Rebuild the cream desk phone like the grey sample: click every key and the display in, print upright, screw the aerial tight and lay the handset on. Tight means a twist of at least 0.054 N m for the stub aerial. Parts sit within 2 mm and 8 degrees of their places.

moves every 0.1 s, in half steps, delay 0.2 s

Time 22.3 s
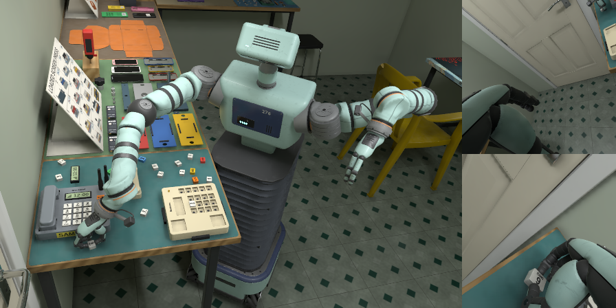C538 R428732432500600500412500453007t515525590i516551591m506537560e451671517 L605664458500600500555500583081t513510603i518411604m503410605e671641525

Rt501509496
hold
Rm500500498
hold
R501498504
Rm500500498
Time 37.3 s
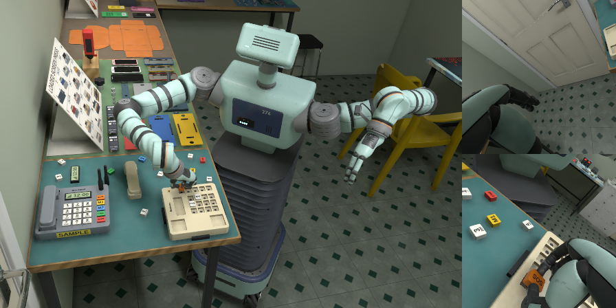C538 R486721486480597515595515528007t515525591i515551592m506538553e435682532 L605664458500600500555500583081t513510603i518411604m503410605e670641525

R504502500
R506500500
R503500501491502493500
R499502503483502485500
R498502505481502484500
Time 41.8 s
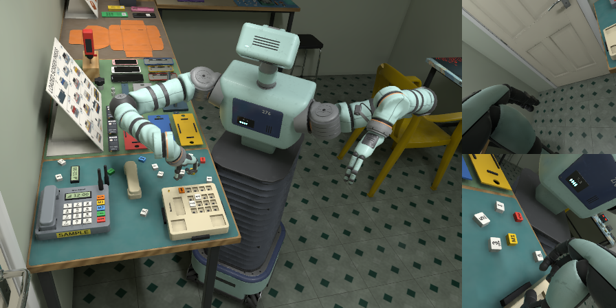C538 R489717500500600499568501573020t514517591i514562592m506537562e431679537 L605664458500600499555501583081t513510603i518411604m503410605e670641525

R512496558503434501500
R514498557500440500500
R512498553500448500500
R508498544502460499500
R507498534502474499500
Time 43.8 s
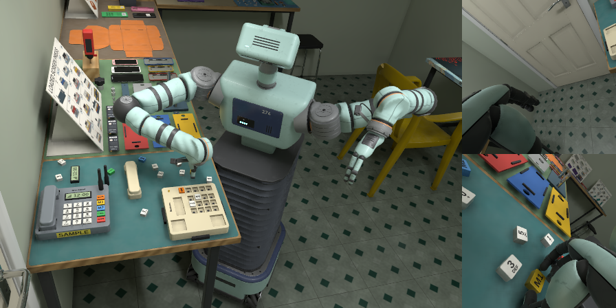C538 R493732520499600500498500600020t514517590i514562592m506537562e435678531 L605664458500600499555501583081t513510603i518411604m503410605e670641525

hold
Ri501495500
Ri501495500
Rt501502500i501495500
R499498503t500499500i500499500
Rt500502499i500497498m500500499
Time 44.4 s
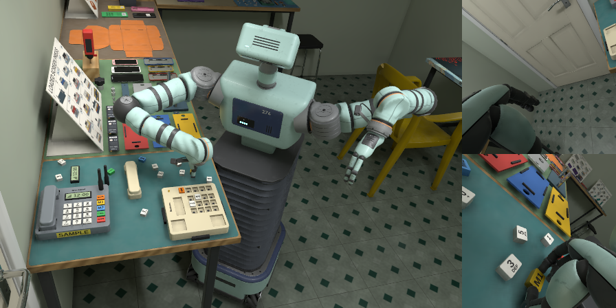C538 R494732520499600500498500600012t514522591i515556592m506537562e435679531 L605664458500600500555500583081t513510603i518411604m503410605e670641525

Rt500506497i501494496m500500497
Rt501509496i502491495
Rm500500497
Rt501509497i502490496m500500497
hold
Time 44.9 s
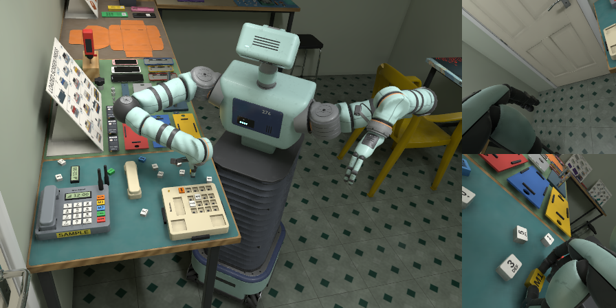C538 R493732520499600500498500600010t514523590i515554591m506537560e435679531 L605664458500600500555500583081t513510603i518411604m503410605e670641525

Rm500500497
hold
R499494503
R499478503m500500498
R499460498498498501500
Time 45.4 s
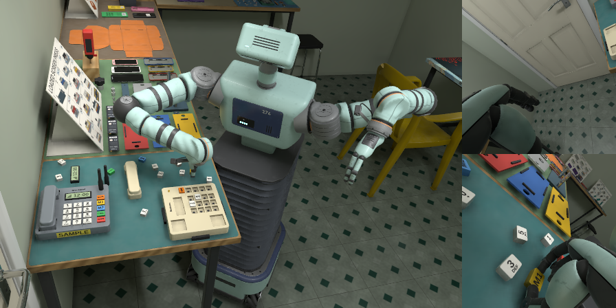C538 R493732520499600500498500600010t515523590i516554592m506537556e435679531 L605664458500600500555500583081t513510603i518411604m503410605e670641525

R499442475494492507500
R499434447491486514500i501489495m500501498
R500452418486482518500
R499478397484480519500
R496494401485482517500
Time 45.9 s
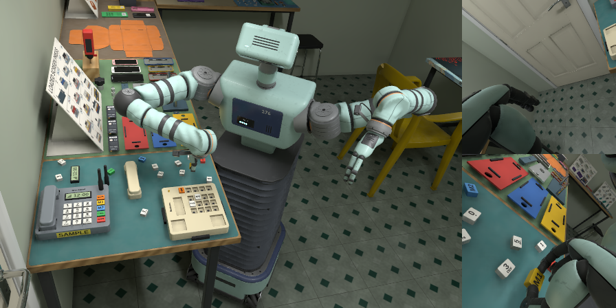C538 R493720513494600496492504600010t515523591i516554592m506537554e439668527 L605664458500600499555500583081t513510603i518411604m503410605e670641525

R494502419486484514500
R496512450490490508500
R498518479493496505500
R497514493
R497506499
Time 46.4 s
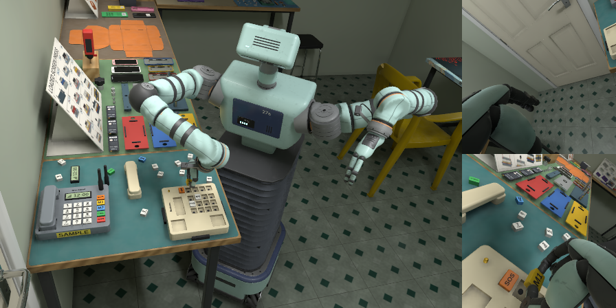C538 R492719489482597483476512596010t515523591i515554592m506538553e453658516 L605664457500600500555500583081t513510603i518411604m503410605e670641525

hold
hold
hold
R499502503500498500500
R499504503500496500500
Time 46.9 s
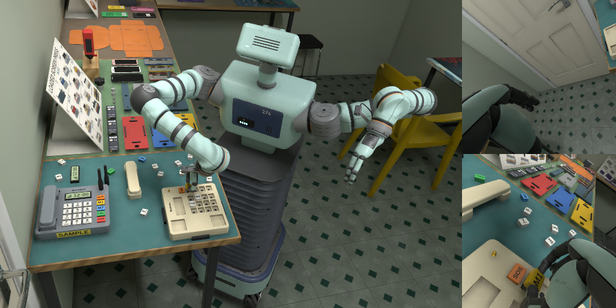C538 R492721488481597482475513596010t515523591i515554592m506538553e453658516 L605664458500600500555500583081t513510603i518411604m503410605e670641525

R499506503
R499506503
R502504506
R504500509501500497500
R500500506506498489500
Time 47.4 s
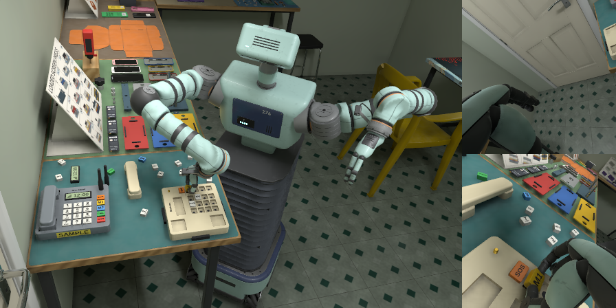C538 R492723488482597482474513596010t515523591i515554592m506538553e453659516 L605664458500600500555500583081t513510603i518411604m503410605e670641525

R496500501512498482500
R496500501515498479500
R496500501515498477500
R496500501509498486500
R499498503
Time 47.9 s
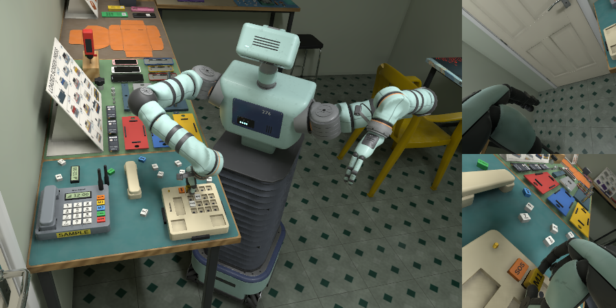C538 R492724489495600491474507596010t515523591i515554592m506538553e451661517 L605664458500600500555500583081t513510603i518411604m503410605e670641525

hold
hold
Rt500507497i501492496
Rt500502499i500497499
Rt500499500i500501500
Rt500498500
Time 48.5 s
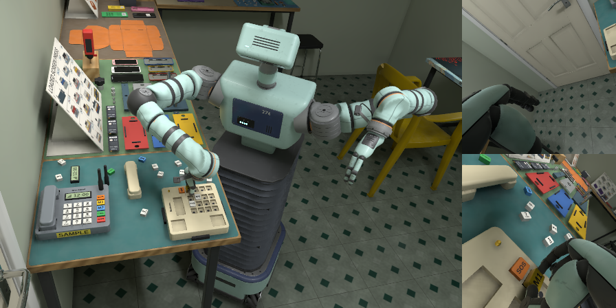C538 R492724489500600494473506596010t515523591i515554592m506538553e451662517 L605664458500600500555500583081t513510603i518411604m503410605e671641525

Rt500497500i500502500
Rt500497500i500502500
Rt500497500i500503500
Rt500499500i500503500m500499502
R499496503t499500500m500499506
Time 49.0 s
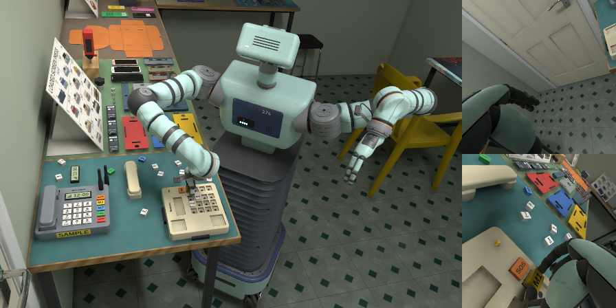C538 R492724489500600494473506596015t515519591i515556592m506538553e451662517 L605664458500600500555500583081t513510603i518411604m503410605e670641525

R499488503504500499500t499501500i499501500m500499507
R498480501508500499500t500503500i500496500m499500508
R498484501508500499500t500509500i500491500
R497490499504500500500t500507500i500497500
R498494501503500501500t500504498i500497498m501500500
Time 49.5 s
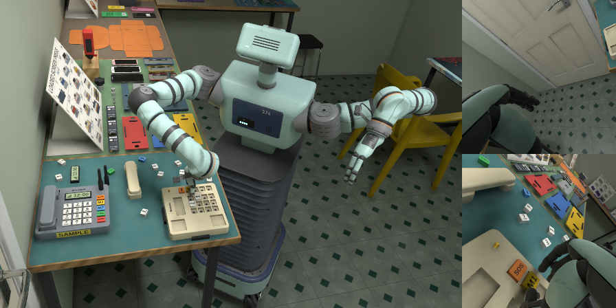C538 R492722489500600497473503596015t514519591i514558592m506536560e451660517 L605664458500600500555500583081t513510603i518411604m503410605e670641525

Rt500498499i500497499m500500501
R499500503t501500500i500495500
R499502503t500501501i500496501
R499508503t500503500i500497500
R499514503t500504500e499520498
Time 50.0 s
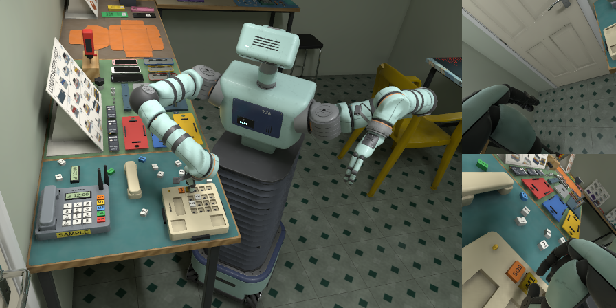C538 R492721488500600500473500596007t514525590i515551592m505536563e453659516 L605664458500600500555500583081t513510603i518411604m503410605e670641525

R499514503
R499512503t500504500
R499512503t500501499i500497499m500500499
Rt500505498i501494498m500500497
Rt501507496i502491496
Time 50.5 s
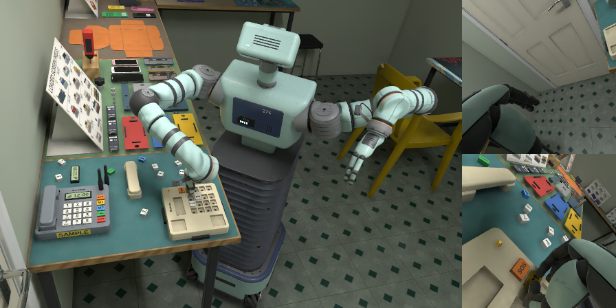C538 R492724489500600500473500596001t515529590i515548591m505536563e452662516 L605664458500600499555501583081t513510603i518411604m503410605e671640525

Rt501507497i501492497m500500497
R497504499
R498488501499496498500t500499501i499501501
R501474504500490500500t499492503i498510503m500500502
R510466513500474500500t499487503i498516503m500500502
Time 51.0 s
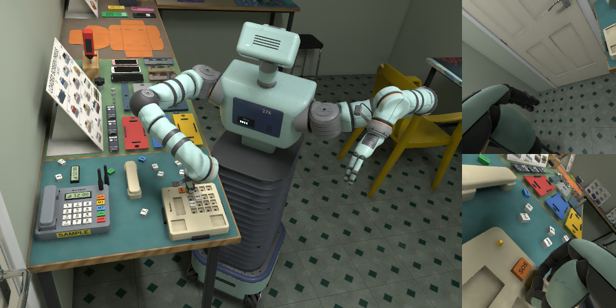C538 R492724489500600500473500596000t515533587i516543588m505536559e452662516 L605664458500600500555500583081t513510603i518411604m503410605e671641525

R516468526500458500500t499487503
R521476533500448500500m500500502
R522486534500442500500t500496500
R521492533500442500500
R520494531500442500500
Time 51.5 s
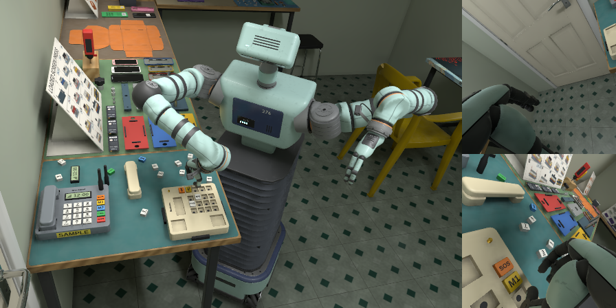C538 R495718493500600500446500584014t514520591i514558591m505536561e455653516 L605664458500600499555501583081t513510603i518411604m503410605e671640525

R521494533502442499500
R522496534502442499500
R522496534500442500500e520482496
R522496534500444500500e516488496
R521498533500450500500e518488495
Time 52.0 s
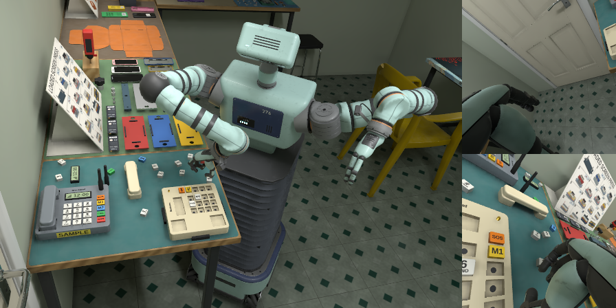C538 R502717501500600500409500541016t514519590i514559591m505536562e461645515 L605664458500600500555500583081t513510603i518411604m503410605e671640525

R520498529500458500500
R516498524500470500500
R512498519502480499500
R505496513502490499500
hold
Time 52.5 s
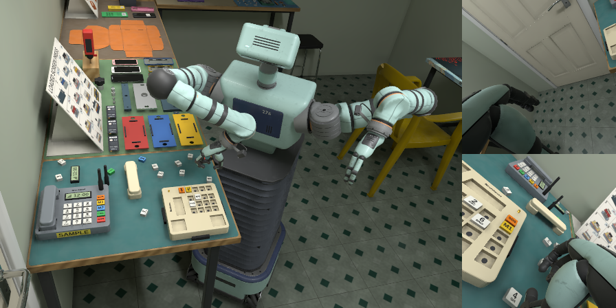C538 R508717510500600499400500496016t514519590i514559591m505536562e467642514 L605664458500600500555500583081t513510603i518411604m503410605e670641525

R499498503
hold
R499500503
R499514503
R499532503
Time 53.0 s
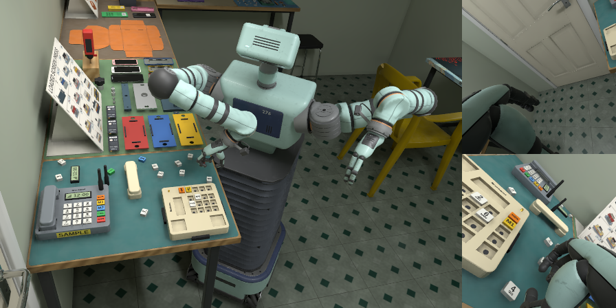C538 R508717511500600500400500493016t514519590i514559591m505536562e467642514 L605664458500600500555500583081t513510603i518411604m503410605e670641525

R500548500
R500554500
R499546503
R499532503497502499500
R499514503
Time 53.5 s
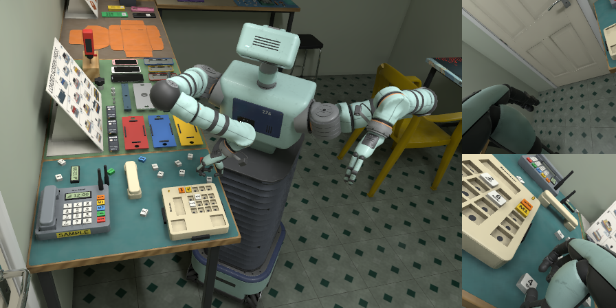C538 R508728510500600500400500494016t514519590i514559591m505536562e469649510 L605664457500600500555500583081t513510603i518411604m503410605e670641525

R499502503
hold
Rt500503500i500498500
R499498503t500505500i500495500
hold
Ri500495500
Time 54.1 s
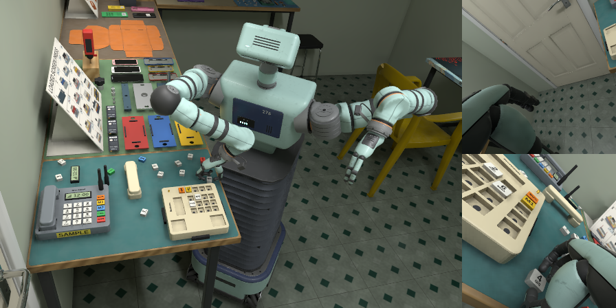C538 R508732510500600500400500494013t514521590i514557591m505536562e469653509 L605664458500600500555500583081t513510603i518411604m503410605e670641525

Rt500502500i500495500
Rt500502500
Rt500499500i500499500
R499498503t501502498i501497498m500500499
Rt501506497i501494496m500500497
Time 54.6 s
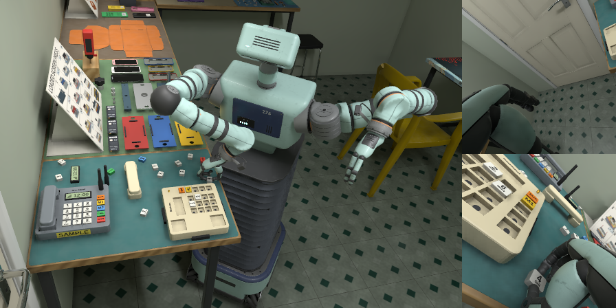C538 R508732510500600500400500494007t514524591i515552592m505536562e469653509 L605664458500600500555500583081t513510603i518411604m503410605e670641525

Rt501509496i502491495
Ri501492496m500500497
Rt501509497i502490496m500500497
hold
Rm500500497
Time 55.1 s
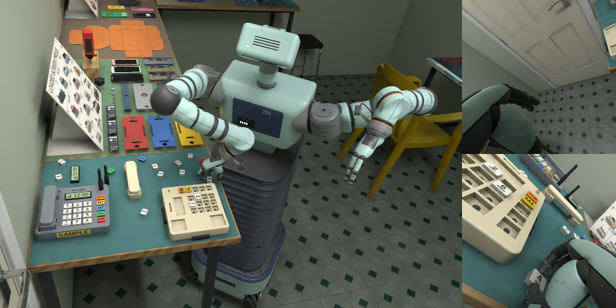C538 R508732510500600500400500494006t515525590i515552591m505536558e469653509 L605664458500600500555500583081t513510603i518411604m503410605e670641525

hold
hold
Rm500500498
hold
R498498501
Rm500501499
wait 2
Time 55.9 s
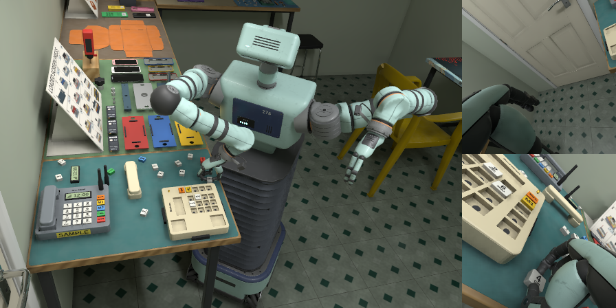C538 R508732510500600500400500495006t515525590i516551592m505537554e469653509 L605664458500600500555500583081t513510603i518411604m503410605e670641525

R499480503500498500500
R497456499499498498500
R496434478494494496500
R493426453491490493500
R489440423489488489500e465462533
R486462398488486485500
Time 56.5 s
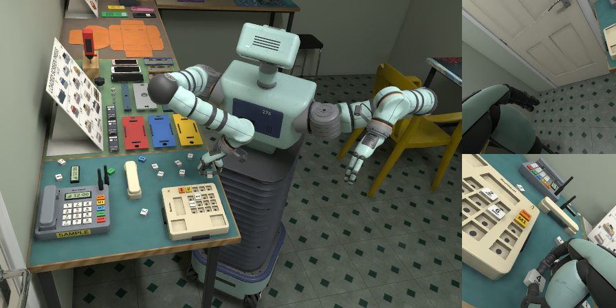C538 R508721506503600497400502491007t515525590i516551592m505537553e467645512 L605664458500600500555500583081t513510603i518411604m503410605e670641525

R484484386486484486500
R484498386486484486500
R487510400487486488500
R490518420490490491500
R495524453493494494500
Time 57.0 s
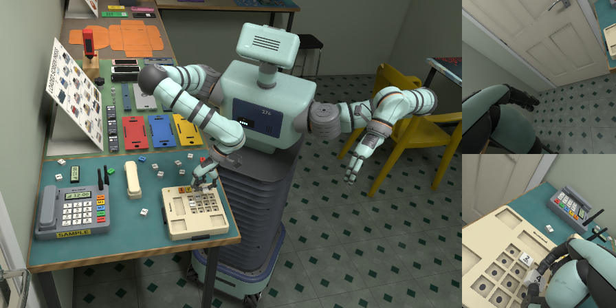C538 R504716474517598488404514475007t515525590i516551592m505537553e458643518 L605664457500600500555500583081t513510603i518411604m503410605e670641525

R497526482494496496500
R499518496
R498508501
R499502503
hold
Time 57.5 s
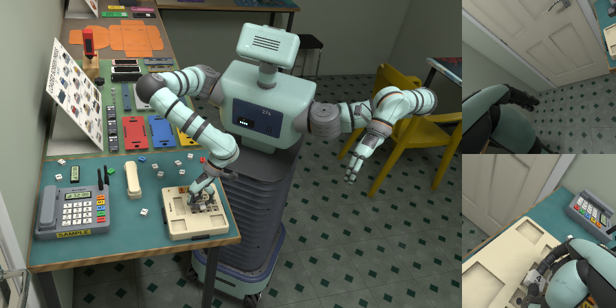C538 R504721467521597485405516472007t515525590i516551592m505537553e458648516 L605664458500600499555500583081t513510603i518411604m503410605e670641525

hold
R499502503
R497508503500502500500
R497508503
R499506503
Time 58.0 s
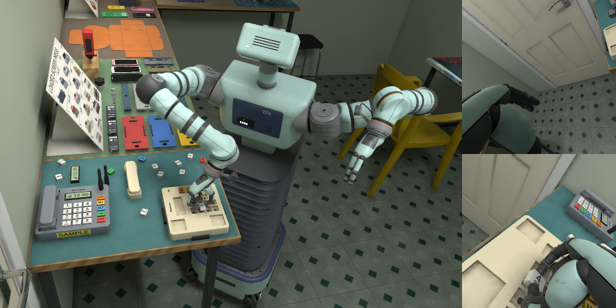C538 R504722467521597485405516472007t515525590i516551592m505537553e458649516 L605664458500600500555500583081t513510603i518411604m503410605e670641525

R495504504
R491500505501500502500
R495500504507502508500
R500500500517502515500
R502500499520500518500
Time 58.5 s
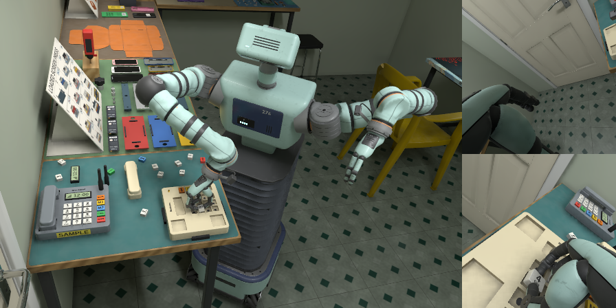C538 R503724468519597486405515473007t516525591i516551592m505537553e458650516 L605664458500600500555500583081t513510603i518411604m503410605e670641525

R500500500518500514500
R501498502510500509500
R499496503
R497498503500500500500
R499498503
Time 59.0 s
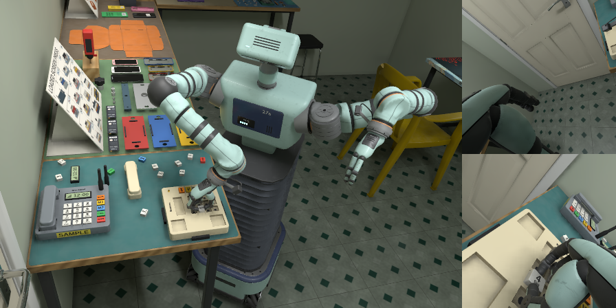C538 R503724467507600499403507475007t515525591i516551592m505537553e467647512 L605664458500600500555500583081t513510603i518411604m503410605e670641525

Rt501508497i501493496
Rt500503499i500497499
Rt500499500i500501500
Rt500498500
Rt500497500i500502500
Rt500497500i500503500
Rt500497500i500503500
